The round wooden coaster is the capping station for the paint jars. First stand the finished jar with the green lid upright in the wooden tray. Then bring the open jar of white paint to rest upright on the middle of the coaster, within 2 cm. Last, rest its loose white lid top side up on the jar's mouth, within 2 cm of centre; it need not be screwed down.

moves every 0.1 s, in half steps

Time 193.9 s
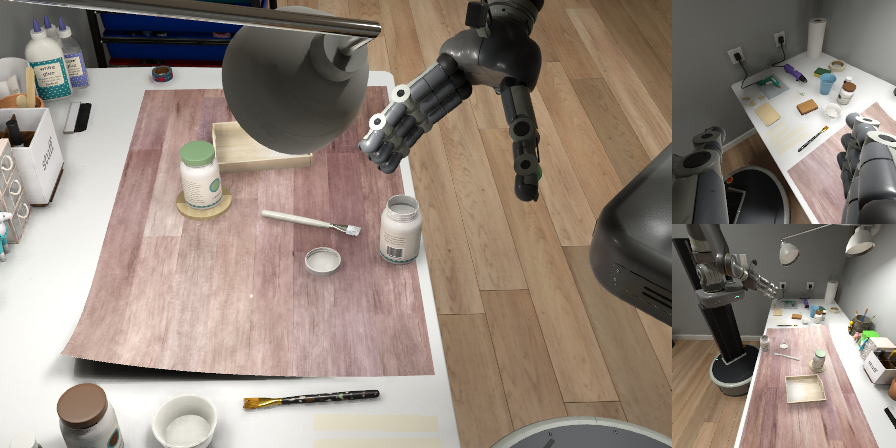C541 R533630425462558428418514555152t500408676i530590678m500590678r470590678e605514433

Rt500501500i500499500m500499500r500499500
R499500502505500498500t500509500i500491500m500491500r500491500
R497500501512500492500t500512500i500488500m500488500r500488500
R497498501515500489500t500511499i500489499m500489499r500489499
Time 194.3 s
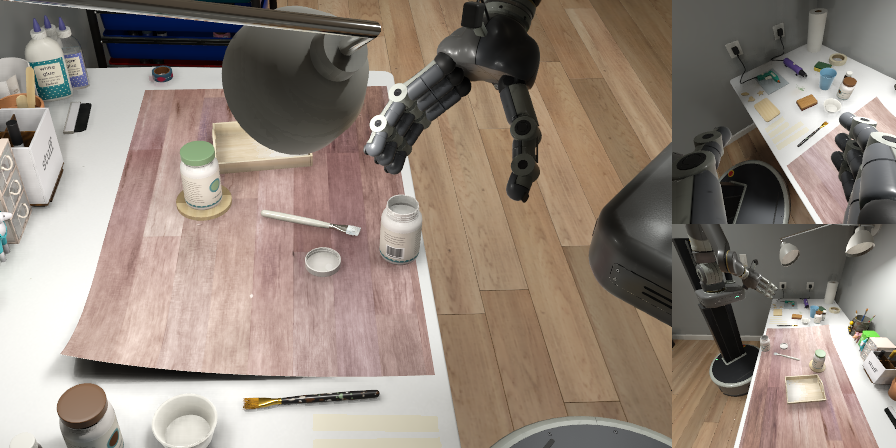C541 R533630426464563431418514556139t500417677i530580679m500580679r470580679e607513431

R496498500517500490500t500508499i500490499m500490499r500490499
R497500503518500488500t500507500i500489500m500489500r500489500
R497500503518500488500t500506500i500488500m500488500r500488500
R492502508519504491500t500507500i500488500m500488500r500488500
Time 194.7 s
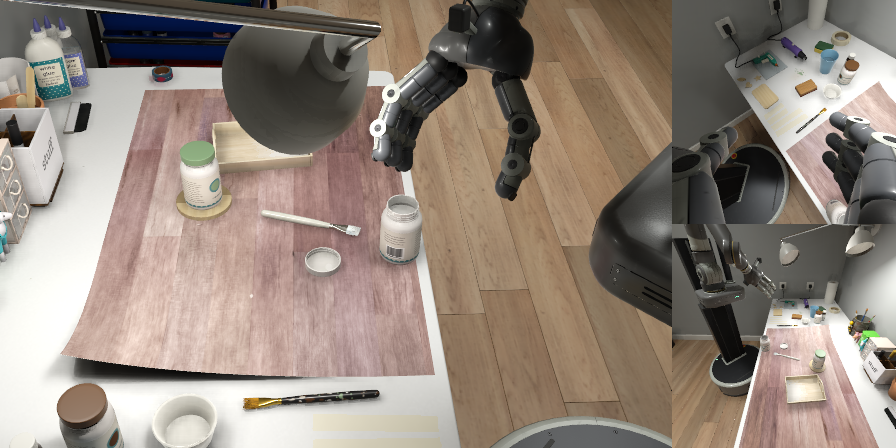C541 R532631427470575441420513558118t500425676i530566678m500566678r470566678e612513426

R485506515518512494500t500507499i500488500m500488500r500488500
R478512526514522497500t500508499i500495500m500495500r500495500
R470518535513530501500t500509499i500496500m500496500r500496500
R469520539512536503500t500510500
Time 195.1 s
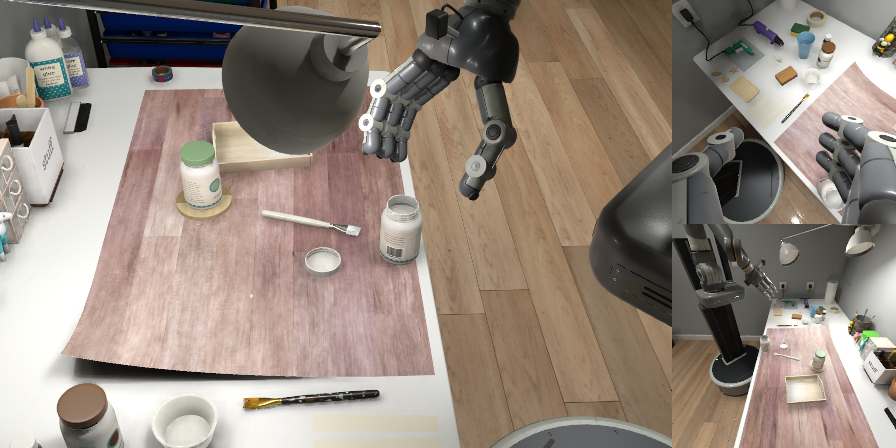C541 R526634433462581455432508573101t500434676i530558678m500558678r470558678e615513424

R468520541511536505500t500501501i500497500m500497500r500497500
R468520541510536506500t500510501i500492500m500492500r500492500
R468522541510536506500t500502500i500499500m500499500r500499500
R466522540511536505500t500510500i500496500m500496500r500496500
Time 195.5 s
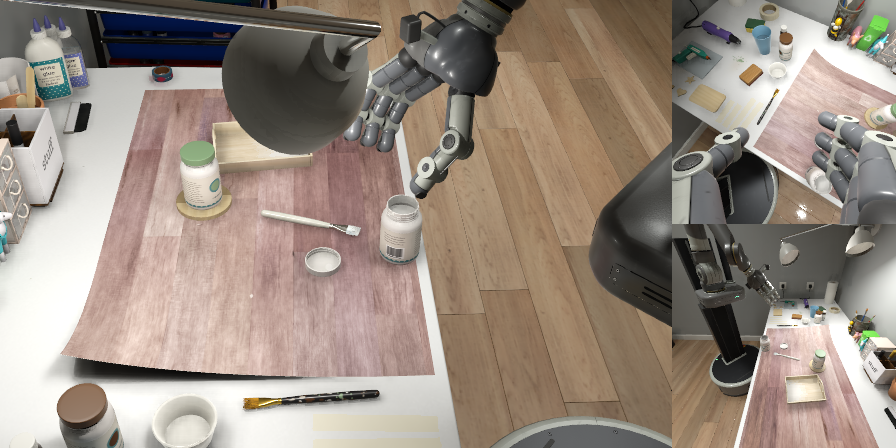C541 R518639443449582473454500589090t500441676i530554678m500554678r470554678e614513424

R467520538511536505500t500501499i500503500m500503500r500503500
R469520537511534500500i500503500m500503500r500503500
R473518534512532492500
R475514529513528490500
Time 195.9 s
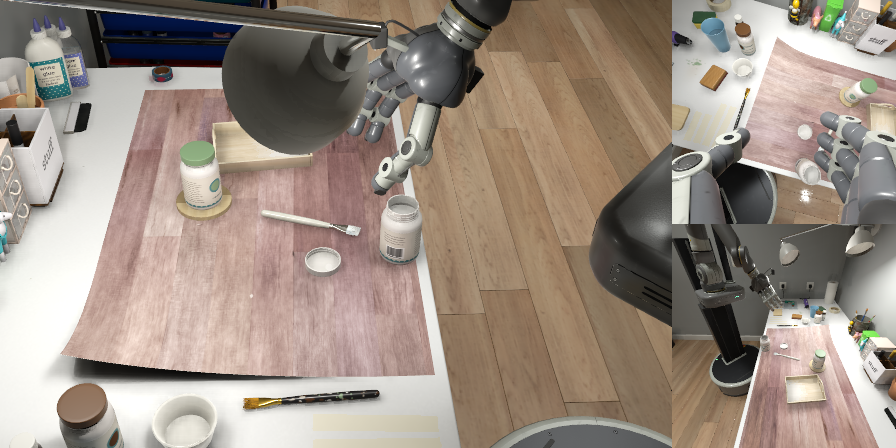C541 R511643451448585493477494597091t500442676i530556678m500556678r470556678e610513426

R478510521509522493500t500499500
R482508516507518494500
R484508517507516494500
R482510518507516494500
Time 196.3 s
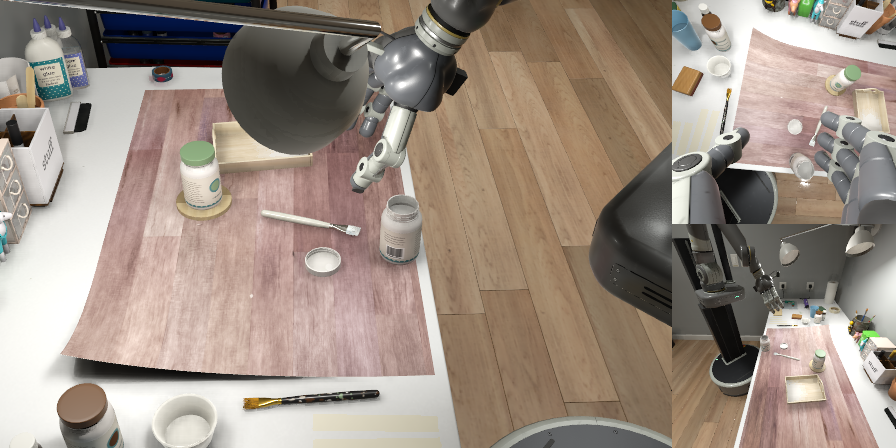C541 R507645455452588505490489599092t500441676i530556678m500556678r470556678e605513428

R479514519505518493500
R475514524505520493500
R474516526504520495500
R463526537503522497500
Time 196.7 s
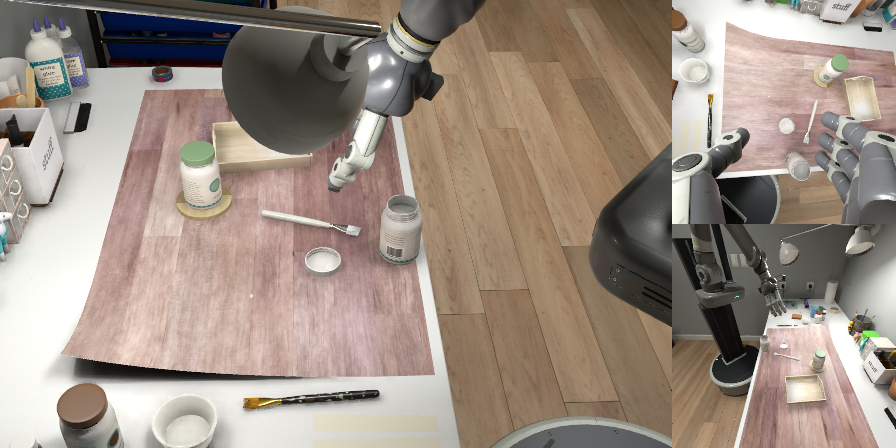C541 R501649461457589514504487599092t500441676i530556678m500556678r470556678e597515429

R447540554504526502500
R434550564501524509500
R432552565499520517500
R434554564498518521500
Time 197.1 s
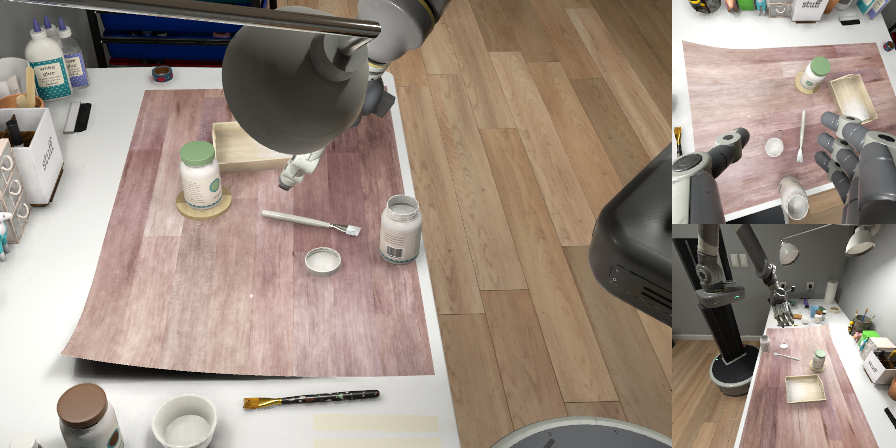C541 R487660474453586521521488597092t500441676i530556678m500556678r470556678e577522434

R433554561499514523500
R433554561499512523500
R433556561499514523500e444560578
R435554562500514526500e444566572
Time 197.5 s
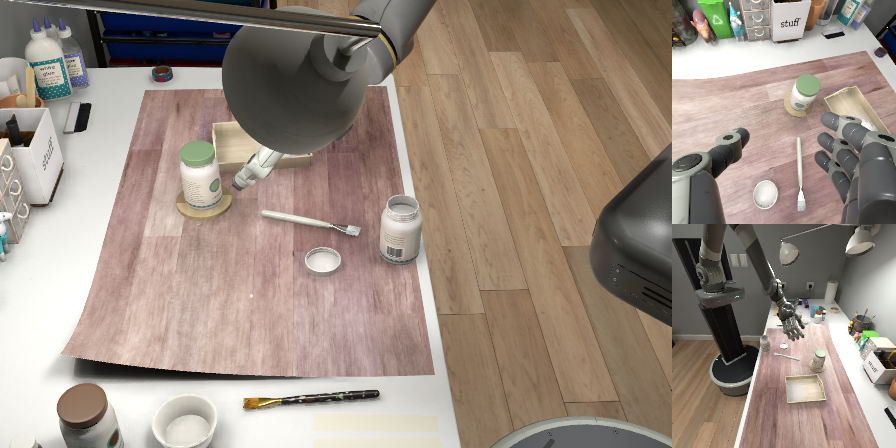C541 R471672488442578525533494594092t500441676i530556678m500556678r470556678e562534449

R435554562502514527500e445570564
R438552554501512524500
R447546549502512520500
R459534541502510516500
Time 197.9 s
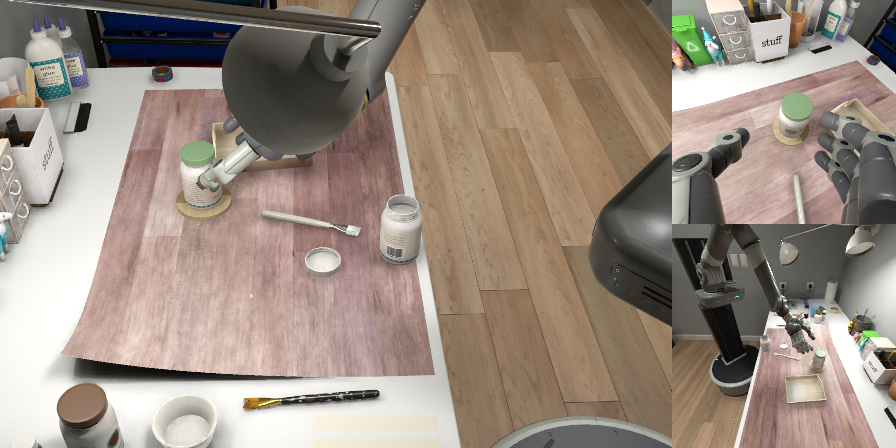C541 R457683499433568531541499591092t500441676i530556678m500556678r470556678e551549461

R471522527502508512500
R485512515
R497504507501502503500
hold
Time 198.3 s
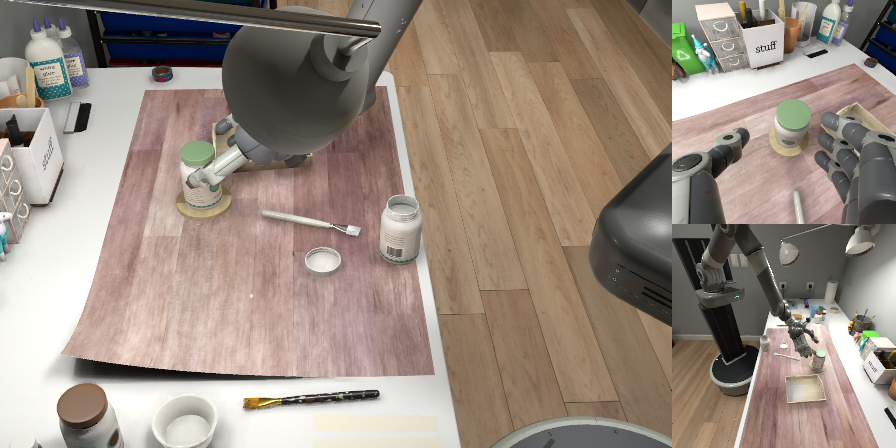C541 R454685502431565533544500590092t500441676i530556678m500556678r470556678e548554463

R502500501
hold
R500506504
R499516513t500501500i500499500m500499500r500499500
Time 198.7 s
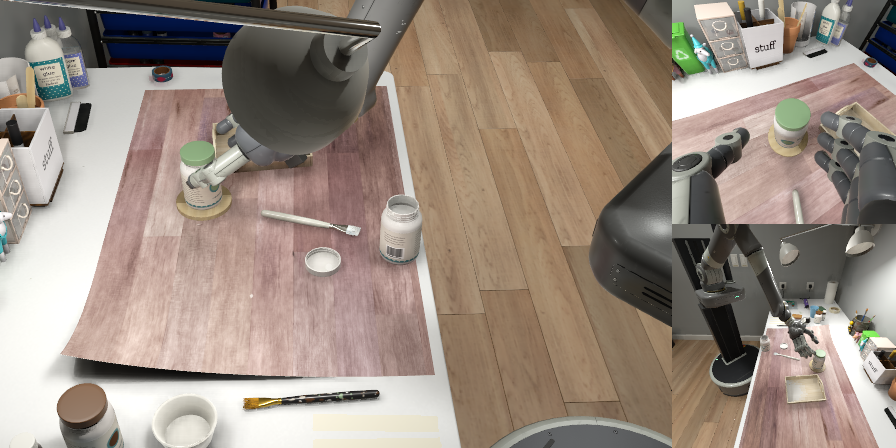C541 R454686503431565534544500590092t500441676i530556678m500556678r470556678e548555464

R493528521t500505500i500495500m500495500r500495500
R485538526
R475542524t500501500i500499500m500499500r500499500
R467538521t500507500i500497500m500497500r500497500
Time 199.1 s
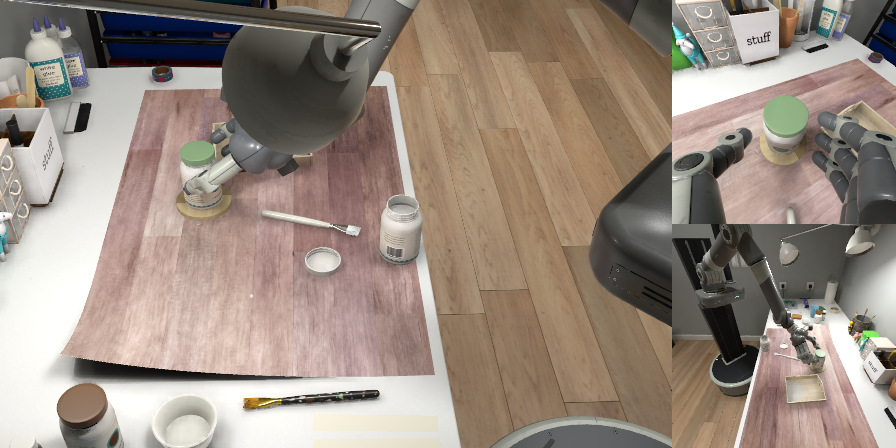C541 R450694508432565533544500590085t500445676i530553678m500553678r470553678e545563468

R469530517t500501500i500499500m500499500r500499500
R478520512t500507500i500496500m500496500r500496500
R489512506t500500501i500499500m500499500r500499500
Rt500499500
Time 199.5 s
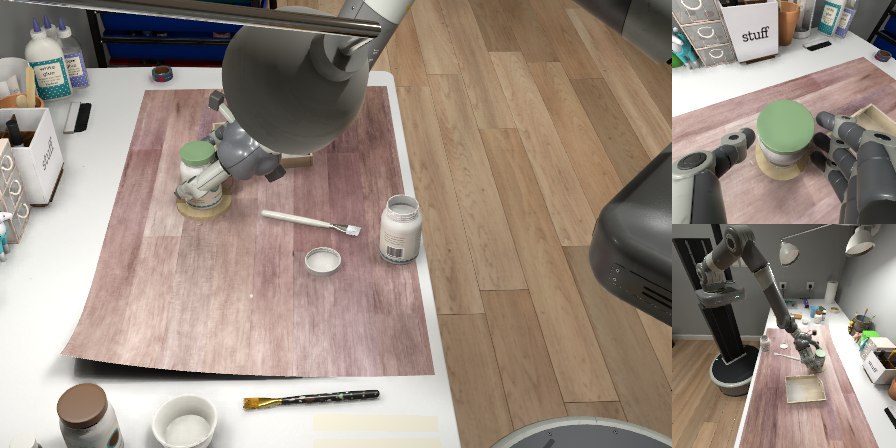C541 R446699510432565533544500590078t500449676i530550678m500550678r470550678e542569470

Rt500498500
Rt500505500i500495500m500495500r500495500
Rt500512500i500488500m500488500r500488500
Rt500512500i500488500m500488500r500488500
Rt500512500i500488500m500488500r500488500
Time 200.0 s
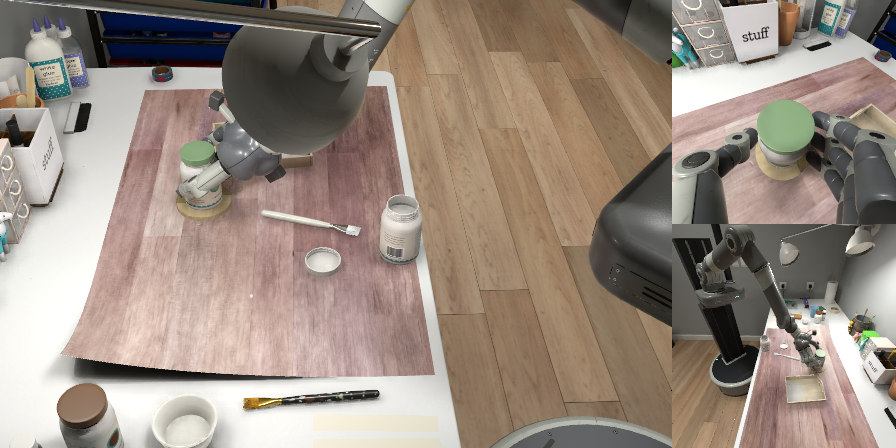C541 R446699510431565534544500590062t500456676i530541678m500541678r470541678e542570470

Rt500504499i500499500m500498500r500499500
Rt500512497i500496499m500493499r500496499
Rt500522494i500492498m500488497r500492498
Rt500525493i500490498m500485497r500489498
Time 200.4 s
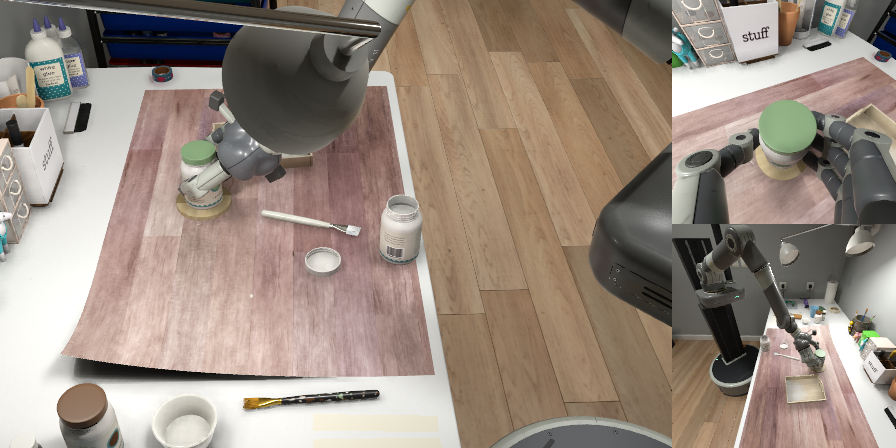C541 R446699510431565534544500590058t500460675i530536677m500542678r470538678e542570470

Rt500526493i500488498m500480496r500486497
Rm500479496r500485497
Rr500486497
Rt500524494i500490498m500480496
hold
R500496500t500523494i500491498m500481496r500487497
R500484500
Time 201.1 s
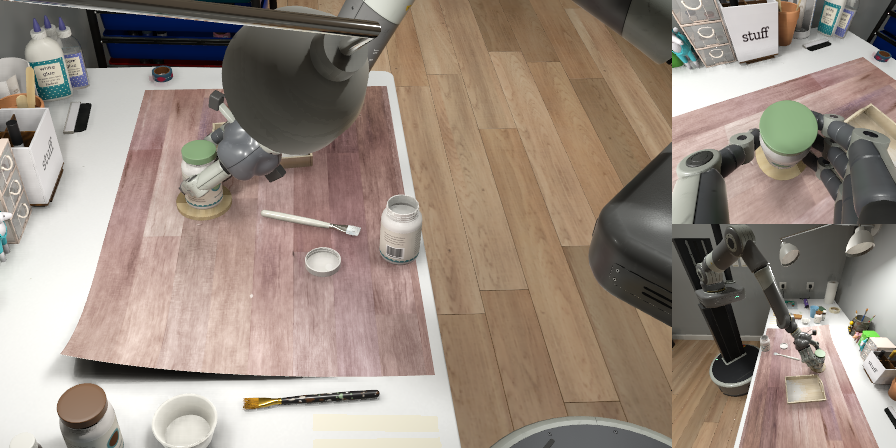C541 R446698510432565534544500590057t500461675i530535678m500541678r470537678e542569470

R499468502t500522494r500488497
R501450503
R507440509500502500500
R517444537500508500500
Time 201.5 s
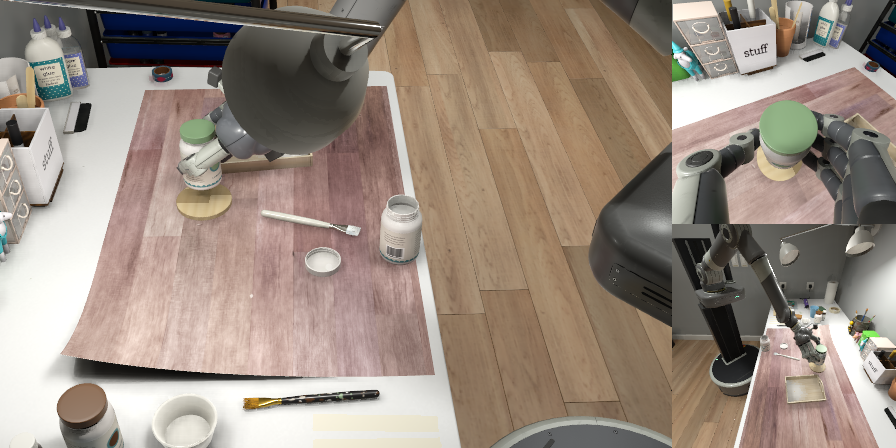C541 R446687512432564535545500589057t500461675i530535678m500541678r470537678e545562468

R530458564500512500500e522474505
R536478580500514500500e517490516
R537494583500514500500e514502523
R537500583500516500500
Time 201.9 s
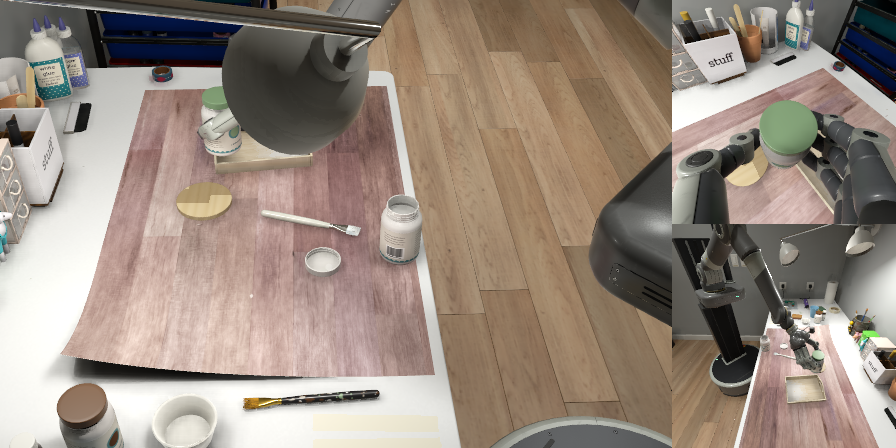C541 R454684530436565542555500584057t500461675i530535678m500541678r470537678e549559471

R536502580500516500500
R532500570502512501500
R528500557502510501500
R520498541500508500500
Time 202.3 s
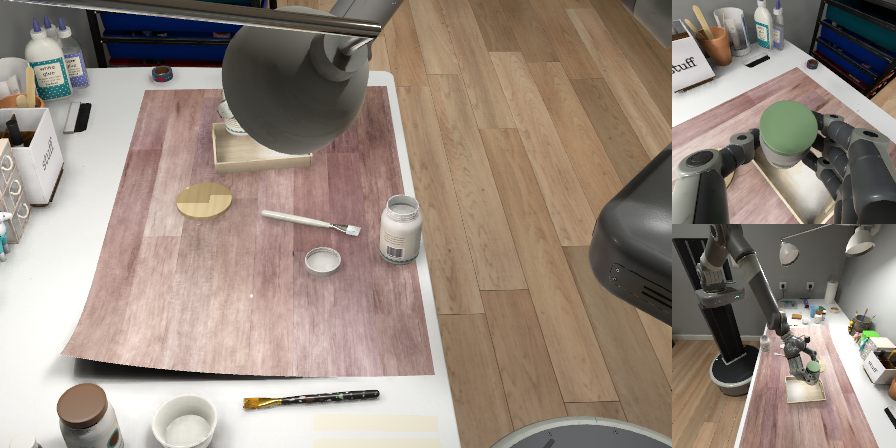C541 R461684545440564548562500578057t500461675i530535678m500541678r470537678e552561476

R512498524500506500500
R506498511
hold
hold
hold
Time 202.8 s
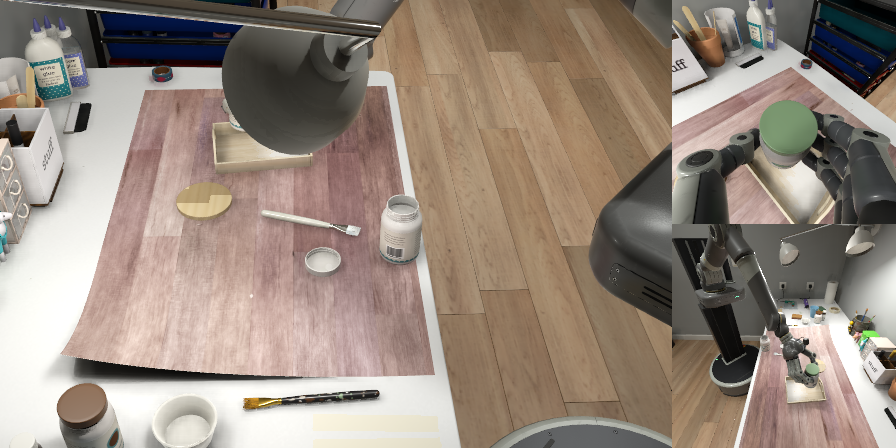C541 R462684547441564549564500577057t500461675i530535678m500541678r470537678e552562477

R500514500
R500532500
R500548500
R500552500
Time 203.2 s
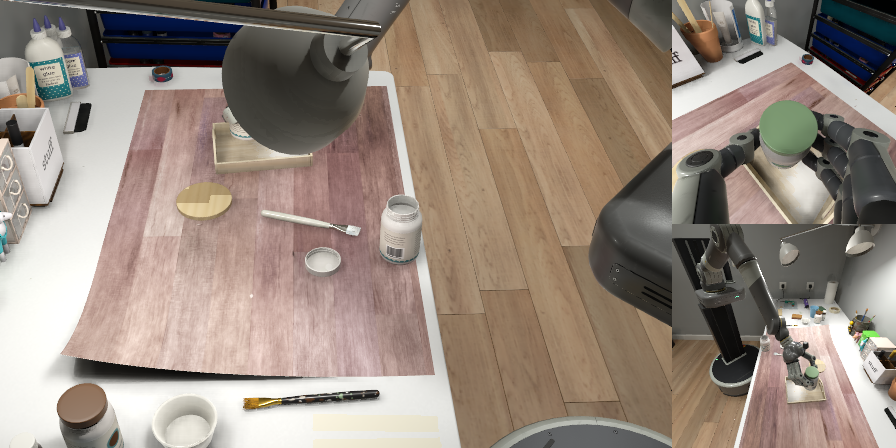C541 R462691547441564549564500577057t500461675i530535678m500541678r470537678e550566479

R503544499
R501528498
R501518498
R501514498
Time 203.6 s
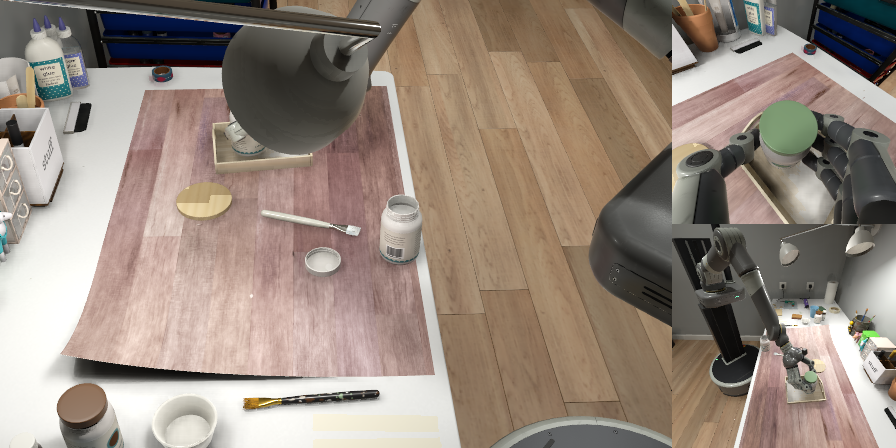C541 R462698547441564549564500577057t500461675i530535678m500541678r470537678e548572481

R502508501
hold
hold
hold
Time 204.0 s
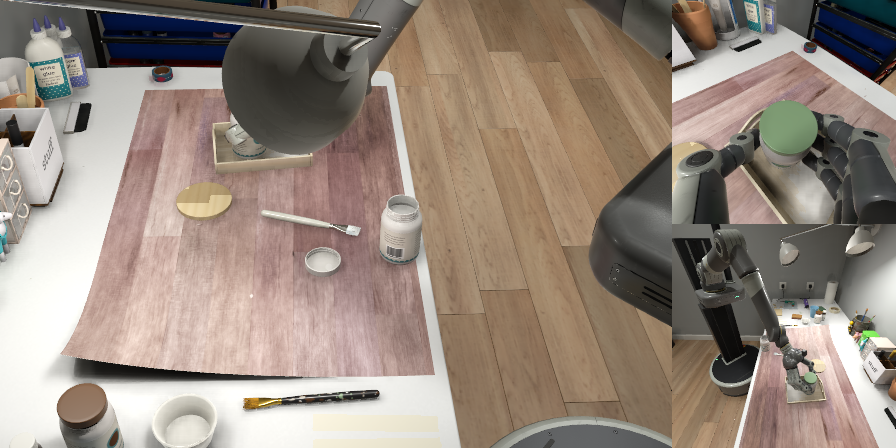C541 R462700547441564549564500577057t500461675i530535678m500541678r470537678e548573482

Rt500511498i500495499m500490498r500494499
Rt500499500i500499500m500499500r500499500
Rt500499500i500502500m500502500r500502500
Rt500498500i500503500m500503500r500503500
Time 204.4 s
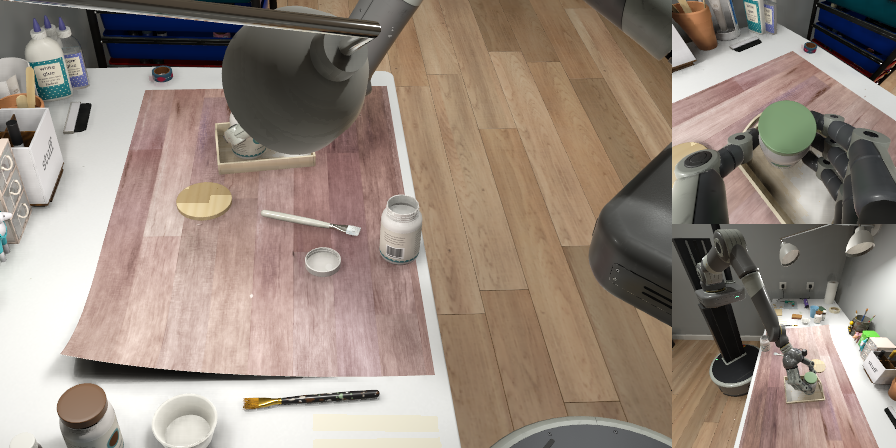C541 R462699547441564549564500577062t500458676i530536678m500543678r470538678e548573481

Rt500498500i500504500m500504500r500504500
Rt500493500i500510500m500507500r500508500
Rt500493500m500504500
Rm500501499
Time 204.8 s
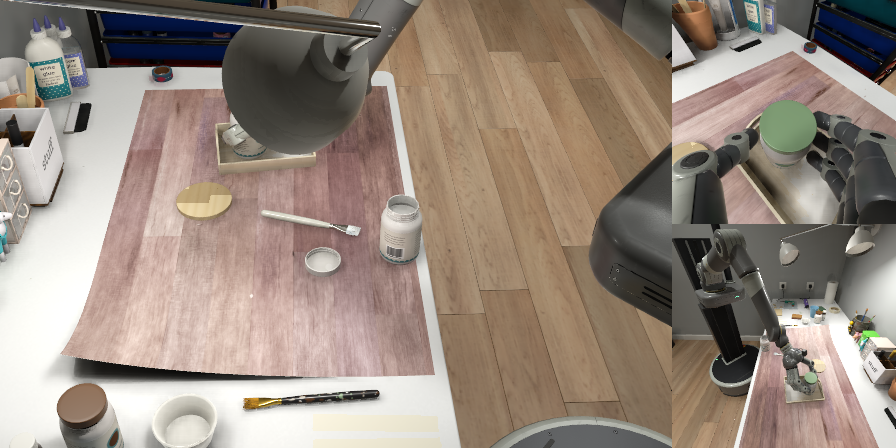C541 R462699547441564549564500577072t500453676i530545678m500548678r470545678e548573481

Rt500498500
Rm500499500
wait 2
R504486495t500491500i500509500m500508500r500509500
R511468489t500490500i500510500m500509500r500510500
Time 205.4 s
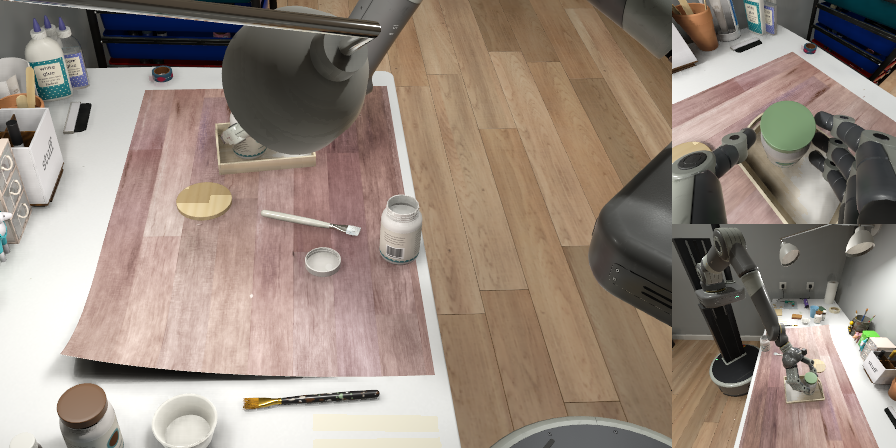C541 R463697546441564549564500577079t500448676i530550678m500551678r470550678e549572481

R520444482m500508500e516446478
R529430477t500495500i500504500r500504500e524430473
R536420470500496500500e540420476
R547416465500492500500
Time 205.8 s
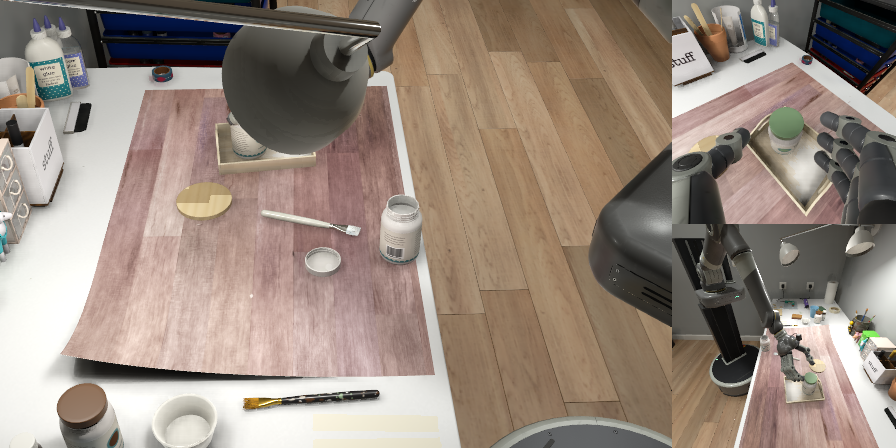C541 R470681540440564548562500578091t500442676i530556678m500556678r470556678e555557476

R562426456498486499500
R572442448498480499500
R580462444500474500500
R584480440498470499500
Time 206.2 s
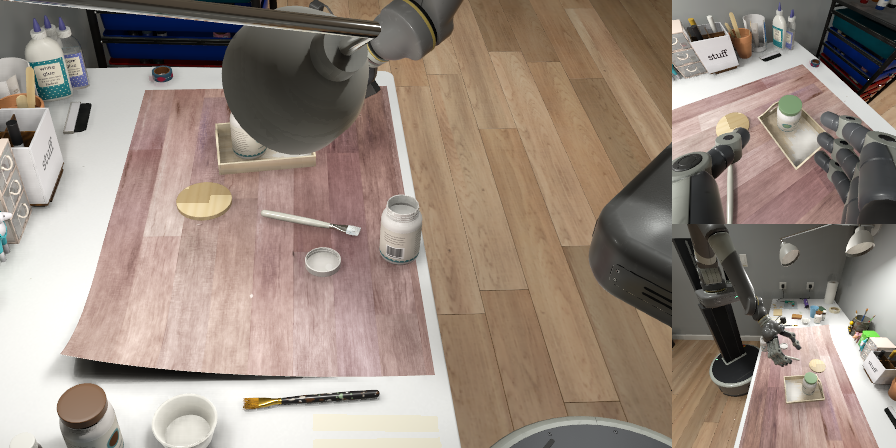C541 R486670529434564538549499587091t500442676i530556678m500556678r470556678e573542477

R586494438498468499500e592472528
R587502437497468501500e585480525
R586508434497468501500
R587512437497468501500
